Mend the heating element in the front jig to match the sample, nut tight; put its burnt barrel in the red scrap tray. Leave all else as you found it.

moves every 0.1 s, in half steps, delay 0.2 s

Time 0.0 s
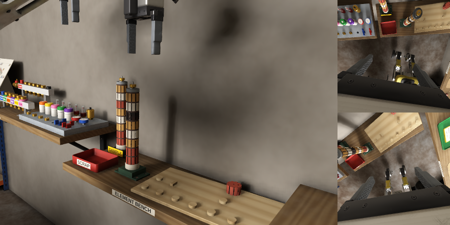C512 R485502426500600500557500418110e481458355 L422480479500600500557500418110e354449477

hold
B502500504
B508500516
B516500532
L500502504 B523501547
R500502504 B528502559
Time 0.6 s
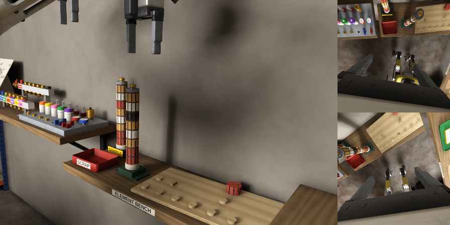C512 R485502432500600500561500420110e485458361 L420480483500600500561500421110e352449477

R498500504 B532502567
B535502571
L500500500 B535502571
B532502568
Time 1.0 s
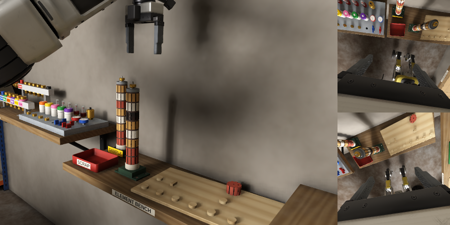C512 R482502460500600500575500433110e495458390 L408480497500600500575500434110e342449478

B528502560
B523501549
B517501535
R502500498 B509500519
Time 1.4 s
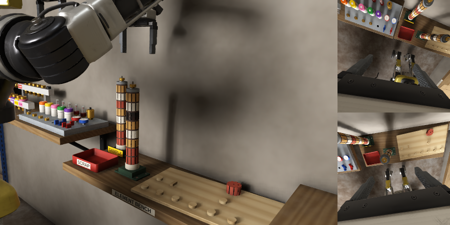C512 R474502484500600500585500448110e499458418 L394481507500600500585500448110e333449477

L502500498
R502498496
hold
L500500502
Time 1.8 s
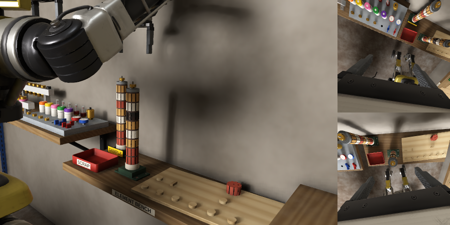C512 R472502488500600500587500451110e500459423 L392481509500600500587500451110e332449477

hold
hold
hold
R500500500500512500500 L498510500502504496500
R502498500500528500500 L494522500504508492500
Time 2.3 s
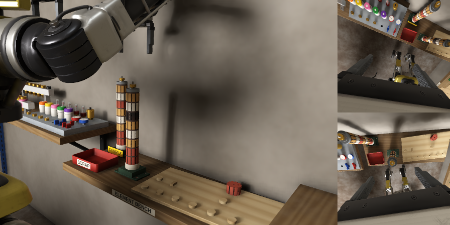C512 R473502488500600500587500451110e500459422 L392481509500600500587500451110e332449477

R504496498500554500500 L488542497507514484500
R504494496500578498500 L486560497509520476500
R504494496500596498500e486478489 L484574495511526468500
R504494498500604498500 L482580495512528466500
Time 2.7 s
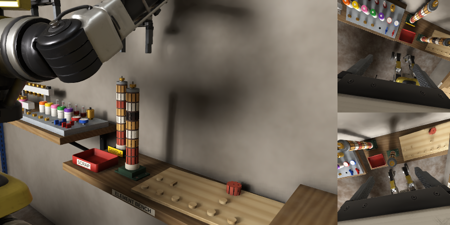C512 R473501488500600500569500428110e499457421 L391487508508600504583495444110e322456477

R504494498500608500500 L484582493512528464500
R502494496500610500500e482476491 L488582491512528464500
R500494496500610500500 L492580490512528464500
R496494494500608498460 L494578490512528463500
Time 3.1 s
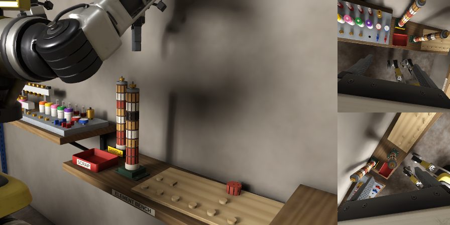C512 R474500487501600499500499400110e496452419 L387504507534594508567482428110e304481476

R490498496500608498460e474476491 L501576488512526463500
R486500495500608498460e468474493 L507574486512524463466
R482504495500610500469e472480495 L515570485512522463500
R480508495500610500500e484490497 L523566485512520463500e499608440
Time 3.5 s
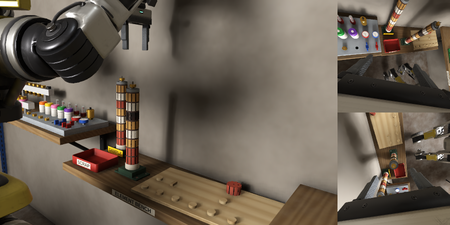C512 R473499486501600499428500431061e491447417 L387521505560580507544474414110e297513469

R480514497500610500500e494498502 L533560483512520463500
R480520499500608498500e494498504 L543556482512518463500
R486524501500608498500e496502506 L555550481512514463500
R492524504500610498500e502506506 L563544479512512464500
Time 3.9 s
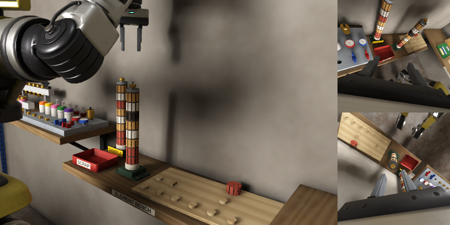C512 R469501486500600498400500504040e488446417 L393535501580559502523473406076e298533457

R498526504500610500500e506508506 L573534479514510467500
R500526506500610500500e506506506 L579528482513506471500
R504528506500610498500e510510506 L583520482511504472500e546558498
R506528506500608498500e512512507 L585514484511502474500
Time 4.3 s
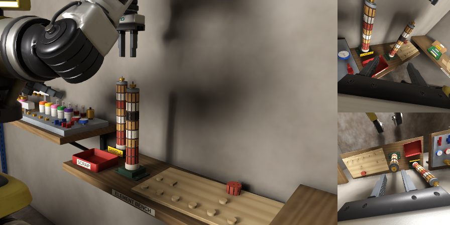C512 R467507486499600498433501575040e489447419 L407543497593537500508478403076e304545453

R508526504502608498500e510510504 L587510484513500479500
R510524506502610498500e508508504 L587508484513498481500
R510526506500610498500 L585504484511498480500
R512528507500608500500 L585504486511498482500
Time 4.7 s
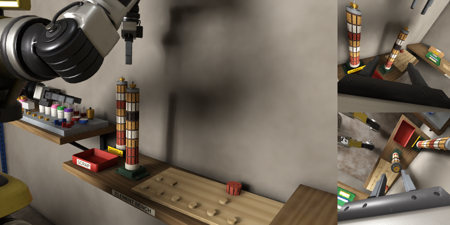C512 R468512488500600499507501600040e491449420 L426546493598519501504486401076e317557454

R510530504500598500500 L587502486513498485500
R510532504502582500500 L585500486513498487500
R506542504500556498500 L579500488511498488500
R502546502500532500500 L568502491508498492500e566526493
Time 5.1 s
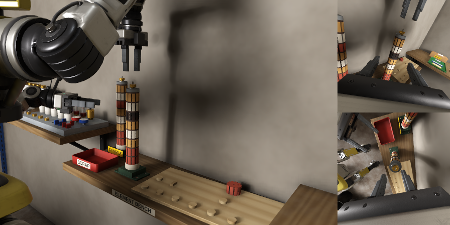C512 R471519489500600500573501568040e487448421 L445547490600506503504495400076e332567454

R500540500500514500500 L548502496504498496500
R502528498 L528500499502498498500
R500514500 L512500501
hold
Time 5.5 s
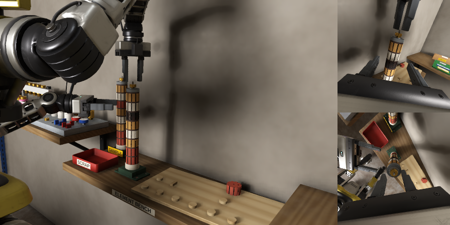C512 R471528489500600500586500551040e487449423 L458547488600500505505500400076e343571453

hold
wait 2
R500504500
R500508500
R500510500
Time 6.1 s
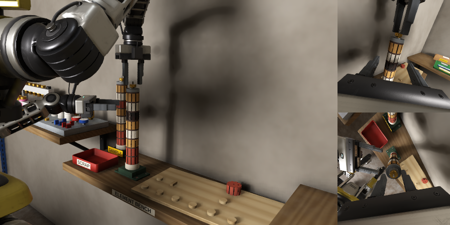C512 R471528489500600500586500551040e487449423 L458547488600500506506500400076e344571453

R500510502500500500460
hold
R500502500
hold
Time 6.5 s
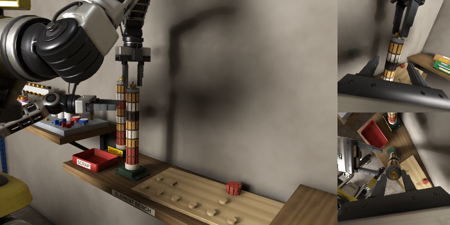C512 R471531489500600500586500551021e487450424 L458547488600500506506500400076e344571453

R500500500500492500500
R500500500500450500500
R500500500500406500500
R500500500500382500500e548536502
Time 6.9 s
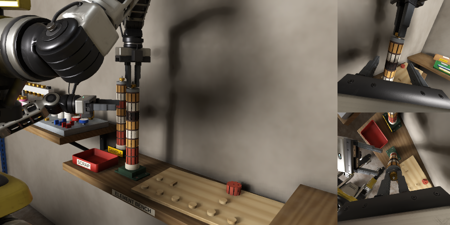C512 R471531489500600500578500563019e488451424 L458547488600500506506500400076e344571453

R500500500500378500500
R500500500500378502500
R500500500500378500500
R500500500500378500500
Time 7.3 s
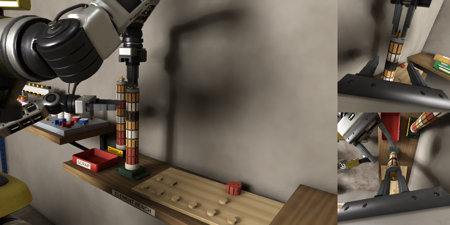C512 R471531489500600500513500599019e497458424 L458547488600500506506500400076e344571453

R500500500500378500500
R500500500500378500500
R500500500500378500500
R500500500500378500500e514520503
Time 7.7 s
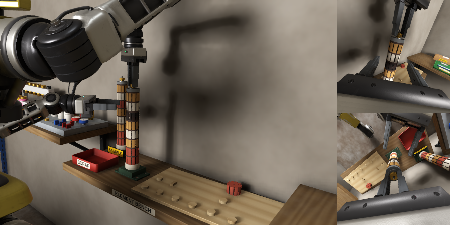C512 R471530489500600500430500572019e502464425 L458547488600500506506500400076e344571453

R500500500500378500500
R500500500500378500500
R500500500500378500500
R500500500500378500500
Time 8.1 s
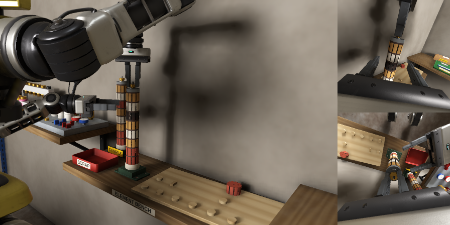C512 R471530489500600500402500480019e505469426 L458547488600500505505500400076e344571453

R498500500500376500500e506518504
R500500500500376500500
R500500500500378500500
R500500500500378500500
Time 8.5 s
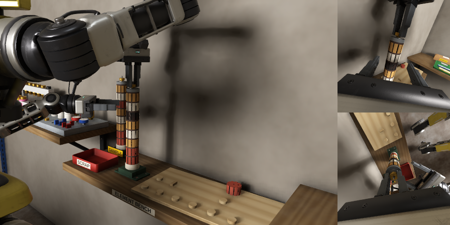C512 R471530489500600500445500416019e507473427 L458547488600500506506500400076e344571453

R498500500500378500500e504514504
R500500500500378500500
R500500500500378500500
R500500500500378500500
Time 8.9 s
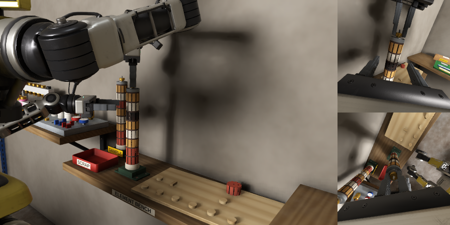C512 R471530489500600500531500405019e508477427 L458547488600500506506500400076e344571453

R500500500500378500500
R500500500500376500500e502510502
R500500500500380498500
R498500500500396498500
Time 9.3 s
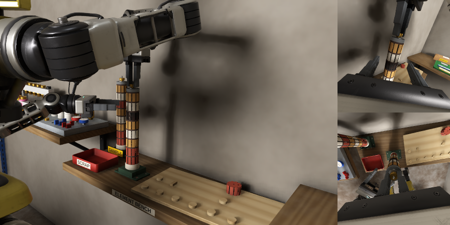C512 R471530489500600500594500465019e509481428 L458547488600500506506500400076e344571453

R500500500500418500511
R500500500500454500500
R500500500500484500500
hold
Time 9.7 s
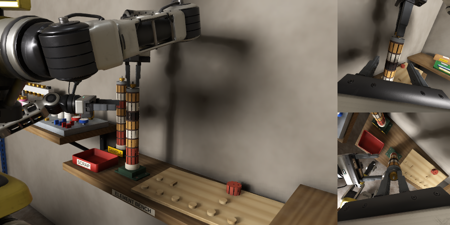C512 R471530489500600500594500534030e510483429 L458547488600500506506500400076e344571453

R500500500500508500500
R500500500500550500500
R500500500500596500500
R500500500500618500500e496480496
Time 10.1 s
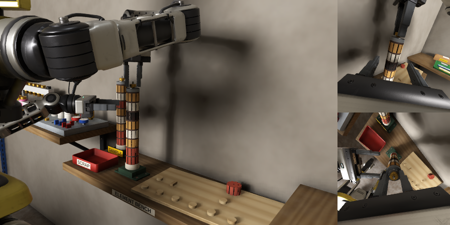C512 R471530489500600500596500529030e509482429 L458547488600500506506500400076e344571453

R500500500500622500500
R500498500500622500500
R500500500500622500500
R500500500500622500500
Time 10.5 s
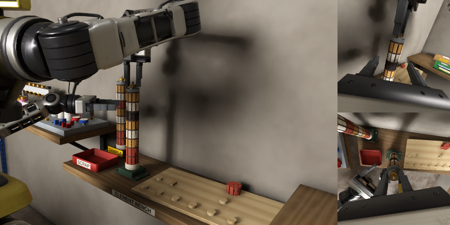C512 R471530489500600500585500447030e509479428 L458547488600500506506500400076e344571453

R500500500500622500500e494480496
R500500500500622500500
R500500500500622500500
R500500500500622500500
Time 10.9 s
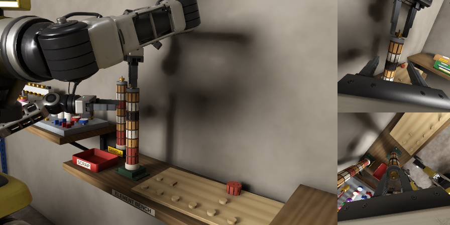C512 R471530489500600500501500400030e508475427 L458547488600500506506500400076e344571453

R500500500500622500500e492478496
R500500500500622500500
R500500500502622500500
R500500500502622500500
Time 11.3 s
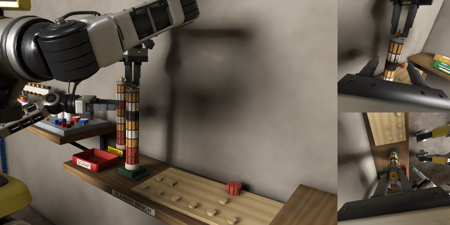C512 R471530489500600500430500428030e506471427 L458547488600500506506500400076e344571453

R500500500500622500500e486474495
R500500500500622500500
R500498500500622500500
R500500500500622500500
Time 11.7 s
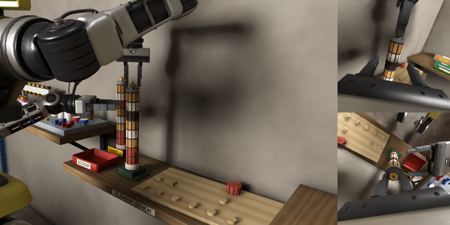C512 R471530490500600500402500521030e504466426 L458547488600500506506500400076e344571453

R500500500500618500500
R500500500500598500500e484478497
R500500500500572500470
R500500500500538500500
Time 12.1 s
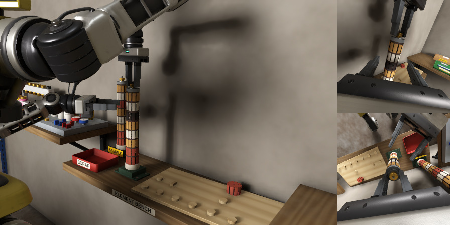C512 R471530489500600500443500582030e501462425 L458547488600500506506500400076e344571453

hold
R500500500500502500500
hold
hold
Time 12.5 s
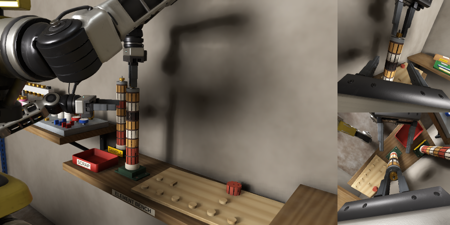C512 R471530489500600500465500594020e500461425 L458547488600500506506500400076e344571453

R500500500500450500500
R500500500500400500500
R500500500500378500500
R500500500500378500500e514520503
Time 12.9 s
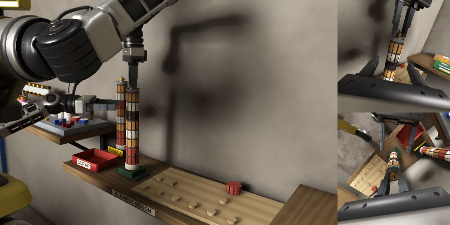C512 R471530489500600500435500576020e502463425 L458547488600500506506500400076e344571453

R500500500500378500500
R500500500500378500500
R500500500500378500500
R500500500500378500500
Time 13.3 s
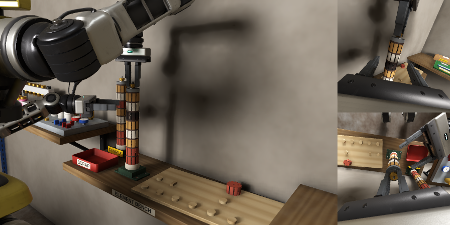C512 R471530489500600500400500496020e505468426 L458547488600500506506500400076e344571453

R500500500500378500500e508518504
R500500500500378500500
R500500500500378500500
R500500500500378500500
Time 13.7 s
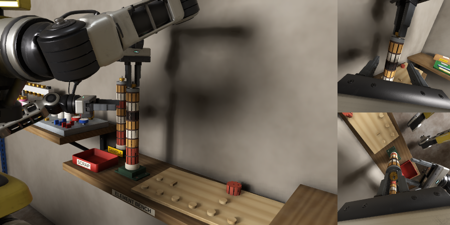C512 R471530489500600500432500427020e507473427 L458547488600500506506500400076e344571453

R500500500500378500500
R500500500500378500500e502512504
R500500500500378500500
R498500500500378500500
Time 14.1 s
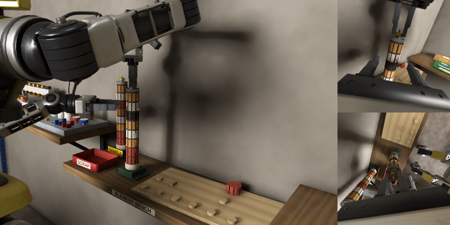C512 R471530489500600500525500403020e508477427 L458547488600500506506500400076e344571453

R500500500500378500500
R500500500500376500500
R500500500500376500500e502510504
R500500500500382500500
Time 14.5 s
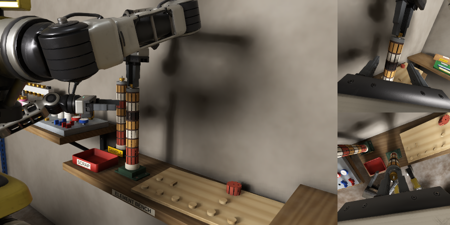C512 R471530489500600500586500449020e509481428 L458547488600500506506500400076e344571453

R500500500500402500500
R500500500500428500510
R500500500500462500500
hold
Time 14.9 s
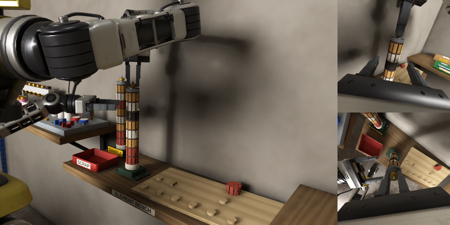C512 R471530489500600500597500525020e510483429 L458547488600500505505500400076e344571453

R500500500500498500500
R500500500500508500500
R500500500500550500500
R500500500500596500500
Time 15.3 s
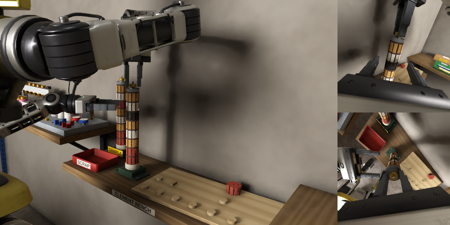C512 R471530489500600500594500535030e510483429 L458547488600500506506500400076e344571453

R498500500500618500500e496482496
R498500500500622500500
R500498500500622500500
R500498500500622500500
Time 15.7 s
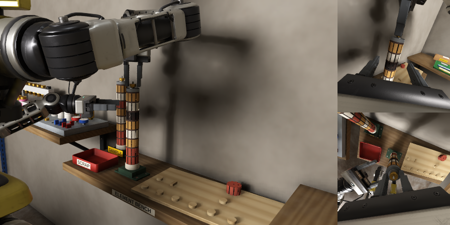C512 R471530489500600500590500457030e509480428 L458547488600500506506500400076e344571453

R500500500500622500500e496482496
R500500500500622500500
R500500500500622500500
R500500500500622500500
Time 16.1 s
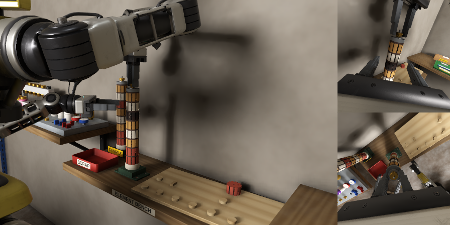C512 R471530489500600500523500403030e508476427 L458547488600500506506500400076e344571453

R500500500500622500500e492478496
R500500500500622500500
R500500500500622500500
R500500500500622500500
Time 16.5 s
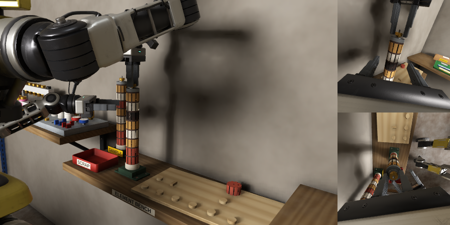C512 R471530489500600500438500421030e507473427 L458547488600500506506500400076e344571453

R500500500500622500500e488474493
R500500500502622500500
R500498500500622500500
R500500500500622500500
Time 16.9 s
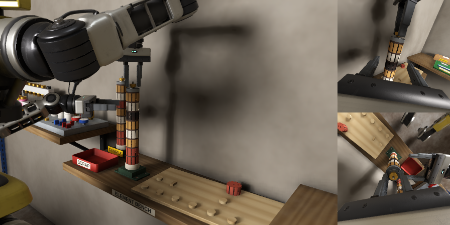C512 R471530489500600500401500488030e504468426 L458547488600500506506500400076e344571453

R500500500500622500500
R500500500500618500500
R500500500500598500500e482476497
R500500500500572500470
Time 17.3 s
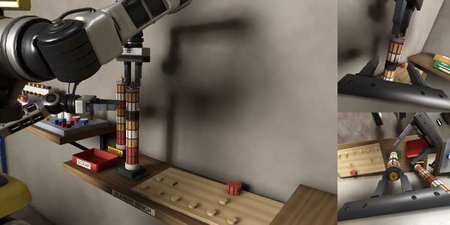C512 R471530489500600500428500570030e502464425 L458547488600500506506500400076e344571453

R500500500500538500500
R500500500
R500500500500502500500
R500500500500492500500
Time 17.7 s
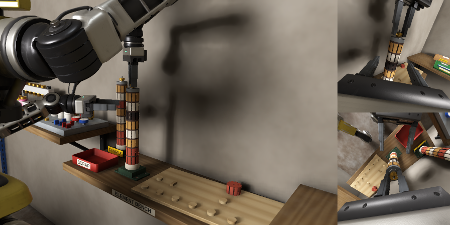C512 R471530489500600500465500594021e500461425 L458547488600500506506500400076e344571453

R500500500500450500500
R500500500500404500500
R500500500500382500500
R500500500500378500500
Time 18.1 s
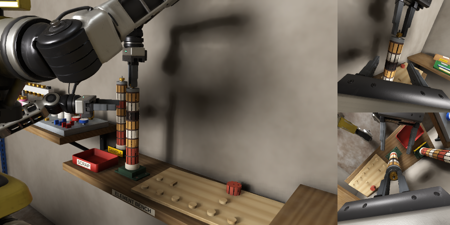C512 R471530489500600500435500576021e502463425 L458547488600500506506500400076e344571453

R500500500500378500500e512520505
R500500500500378500500
R500500500500378500500
R500500500500378500500
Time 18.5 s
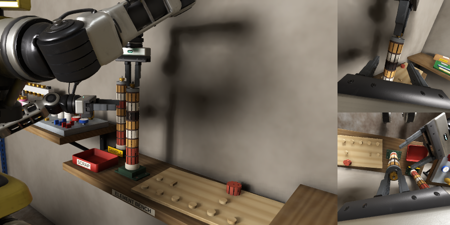C512 R471530489500600500400500496021e505468426 L458547488600500506506500400076e344571453

R500500500500378500500
R500500500500378500500e506516504
R500500500500378500500
R500500500500378500500
